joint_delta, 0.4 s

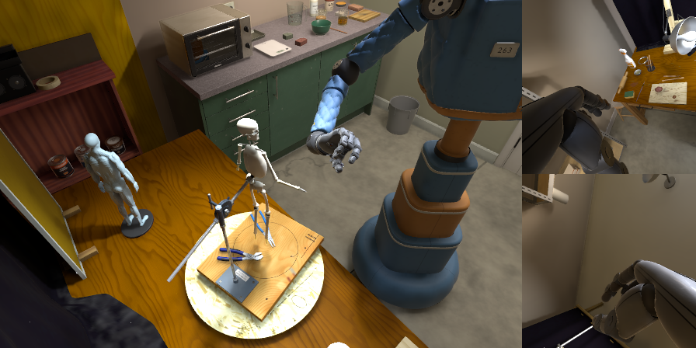R joints -7 44 5 73 15 59 -8, 484 -532 1272, 98 -15 11, 0 59 80, 7, tips 22 27 124, 25 67 125, 6 34 89, -14 67 121. L joints 100 15 -78 110 67 -102 90, 432 -7 1433, 0 0 -100, -100 0 0, 96, tips 17 13 122, 29 -106 123, 6 -107 125, -18 -107 121. Torso joints 662. Camera 1081 -654 1812, -71 -10 -70, -8 99 -6

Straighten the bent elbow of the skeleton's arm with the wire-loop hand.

R483413577517649369577500t500500500i500500500m500500501r500500500 L500500500499500500500500
